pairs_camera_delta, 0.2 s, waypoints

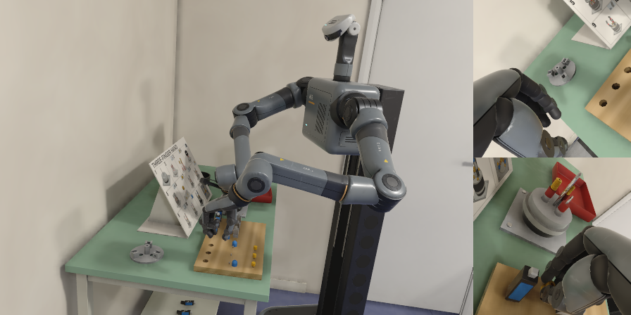R -27 219 1458, -8 95 29, 38 -24 89, 1, tips 16 38 123, 24 57 124, 6 55 124, -13 41 58. L -50 211 1055, -8 96 29, 90 19 -40, 23, tips 16 -27 124, 25 -67 125, 6 -66 125, -13 -40 67. Base. Camera 679, 8 -95 -29

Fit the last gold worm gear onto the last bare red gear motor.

R: position x=+3 y=-21 z=+4 rotation rx=-0.2 ry=+5.4 rz=+1.1 grip=-1 thumb thumb_x=+2 thumb_y=+12 thumb_z=-4 index index_x=-1 index_y=-7 index_z=-3 middle middle_x=+0 middle_y=-5 middle_z=-2 ring ring_x=+0 ring_y=+1 ring_z=-2 | L: position x=+0 y=+0 z=+1 thumb thumb_x=+0 thumb_y=+0 thumb_z=+0 index index_x=+0 index_y=+0 index_z=+0 ring ring_x=+0 ring_y=+0 ring_z=-1 | base forward=+0 left=+0 turn_left=+0.0
